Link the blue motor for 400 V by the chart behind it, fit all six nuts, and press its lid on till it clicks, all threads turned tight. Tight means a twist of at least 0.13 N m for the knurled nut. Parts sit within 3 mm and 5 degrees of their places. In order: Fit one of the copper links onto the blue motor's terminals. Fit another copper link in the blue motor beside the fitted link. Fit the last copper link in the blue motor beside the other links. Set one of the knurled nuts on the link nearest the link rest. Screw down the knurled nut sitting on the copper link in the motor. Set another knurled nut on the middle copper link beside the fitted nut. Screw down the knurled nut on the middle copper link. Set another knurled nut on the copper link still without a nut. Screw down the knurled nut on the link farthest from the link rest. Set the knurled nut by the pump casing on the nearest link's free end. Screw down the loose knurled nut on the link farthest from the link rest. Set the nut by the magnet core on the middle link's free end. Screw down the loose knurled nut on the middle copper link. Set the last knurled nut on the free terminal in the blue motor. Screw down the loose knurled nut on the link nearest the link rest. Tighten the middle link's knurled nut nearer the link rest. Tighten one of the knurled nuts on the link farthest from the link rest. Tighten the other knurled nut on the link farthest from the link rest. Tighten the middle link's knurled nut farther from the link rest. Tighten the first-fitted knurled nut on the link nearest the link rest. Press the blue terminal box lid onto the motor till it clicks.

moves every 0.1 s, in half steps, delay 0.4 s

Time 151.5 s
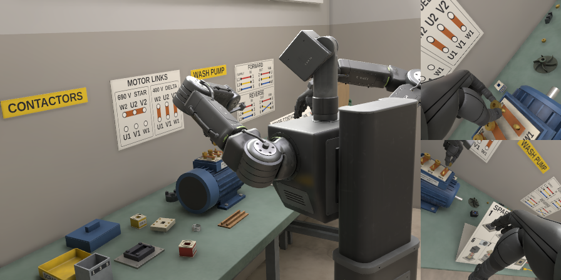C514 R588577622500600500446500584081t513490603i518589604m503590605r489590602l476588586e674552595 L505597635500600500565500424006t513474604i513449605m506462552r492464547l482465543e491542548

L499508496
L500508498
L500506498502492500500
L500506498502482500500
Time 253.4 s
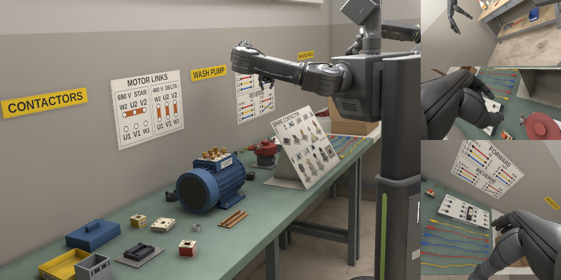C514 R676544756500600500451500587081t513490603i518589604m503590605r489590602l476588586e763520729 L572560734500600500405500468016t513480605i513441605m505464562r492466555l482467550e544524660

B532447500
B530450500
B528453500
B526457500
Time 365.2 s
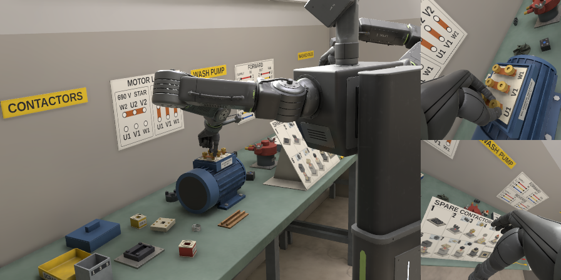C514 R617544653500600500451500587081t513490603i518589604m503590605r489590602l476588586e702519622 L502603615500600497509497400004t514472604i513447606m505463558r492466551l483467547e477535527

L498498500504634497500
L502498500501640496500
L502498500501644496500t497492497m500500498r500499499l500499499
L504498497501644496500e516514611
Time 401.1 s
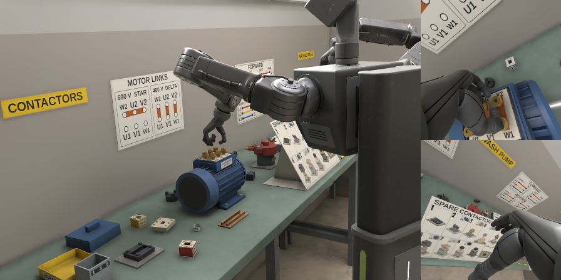C514 R617544653500600500451500587081t513490603i518589604m503590605r489590602l476588586e702519623 L506601634517598498598483491013t515478590i514443591m506463562r491466555l482467550e494520569

L500514498e510502513
L500518498
L500518498
L499516496
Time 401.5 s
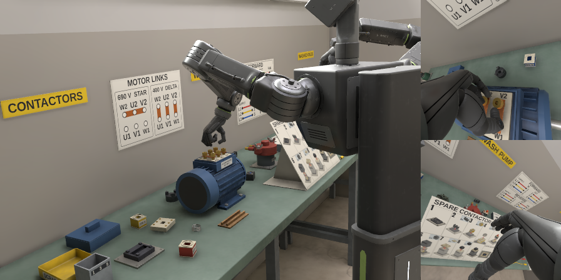C514 R618544654500600500451500587081t513490603i518589604m503590605r489590602l476588586e702519622 L505601634517598504597483520013t515478590i514443591m506463562r491466555l482467550e500517574

L499510496
hold
hold
hold
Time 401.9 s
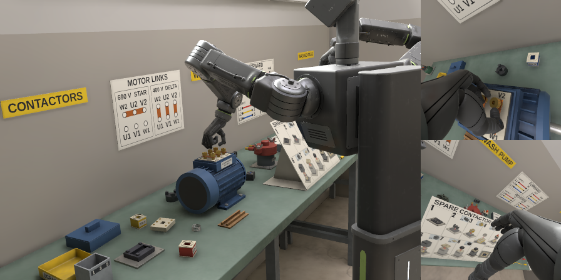C514 R617544653500600500451500587081t513490603i518589604m503590605r489590602l476588586e702519623 L505604634517599504596483521013t515478590i514443591m506463562r491466555l482467550e500518575

Lt500496500i500503500
Lt500495500i500504500
Li500504500
Li500504500
Lt500503500i501505500
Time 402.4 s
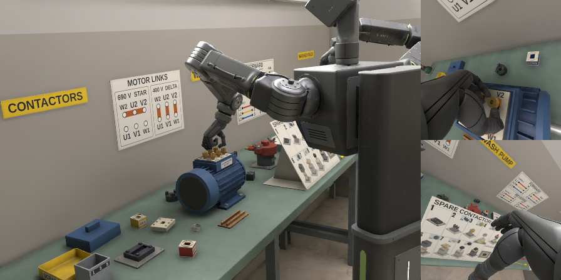C514 R617544653500600500451500587081t513490603i518589604m503590605r489590602l476588586e702519622 L505605634517599504596483520012t514478590i514443591m506463562r491466555l482467550e500518576

Lt500501499i500501499
L500500498t501492496i502509495m500500498r500500499l500500499
Lt502483491i503515490m500500497r500500497l501500498
L502500498500504500500t502480489i504518487
L500500498500518500500i504519487m500500497l501500498
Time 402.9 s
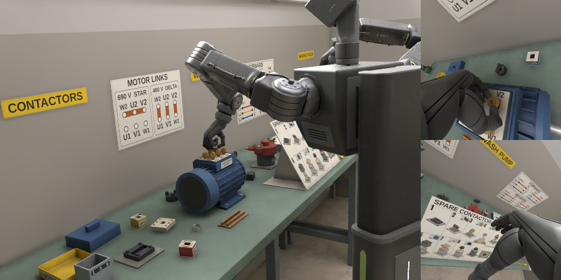C514 R617544653500600500450500587081t513490603i518589604m503590605r489590602l476588586e702519623 L505605634517599504596483520008t514476590i515448592m506463562r491466555l482467550e500518576

L500500500500534500500t503480489i504520486r500500498l501500498
L500500498500546500500m500500497r500500498
L500500498500550500500i505521486r500500498l500500498
L500500498500552500500
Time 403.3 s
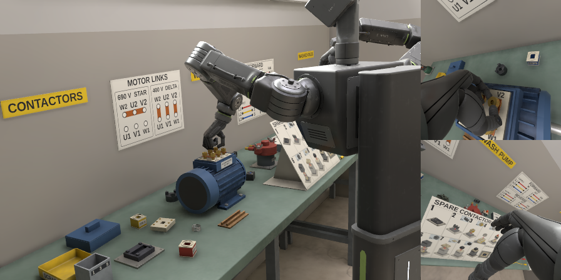C514 R617544653500600500450500587081t513490603i518589604m503590605r489590602l476588586e702519623 L505605634517599503597483519006t514474589i515448591m506463559r492466553l482467548e500518575

L500500498500552500500m500500498r500500498l500500498e474512474
L500500498500552500500
L500502498500550500500e467524469
L502502498500552500500m500499498r500499498l500499499e467528469
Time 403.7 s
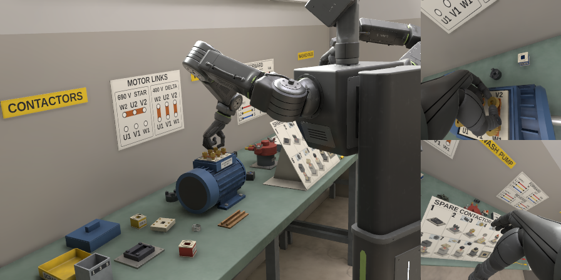C514 R617544653500600500450500587081t513490603i518589604m503590605r489590602l476588586e702519623 L505605634517599499598483492006t514473590i515448592m506463556r492466551l482467546e497518572

L502502498500552500500e465536467
L502500498500552500500e467536467
L502502498500552500500e466540465
L502500498500552500500
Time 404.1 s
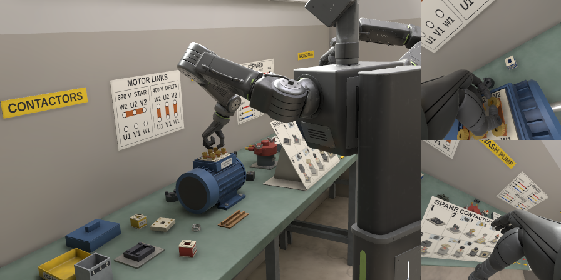C514 R617544653500600500450500587081t513490603i518589604m503590605r489590602l476588586e702519623 L504605634516599494592483464006t514473590i515448592m506463554r492466549l482467544e492520567

L502500498500550498500i505521485r500499499l500499499
L502500498500550500500
L502500498500552500500
L504500497500552500500
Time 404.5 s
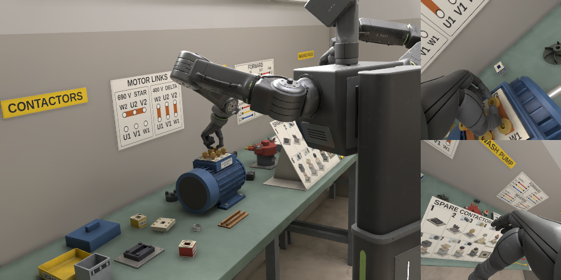C514 R617544653500600500450500587081t513490603i518589604m503590605r489590602l476588586e702519623 L504605634513599490580483442006t514473590i515448592m506462553r492465548l482466544e487526561

L504500497500552500500
L504500497500552500500
L504500497500552500500
L504500497500552500500
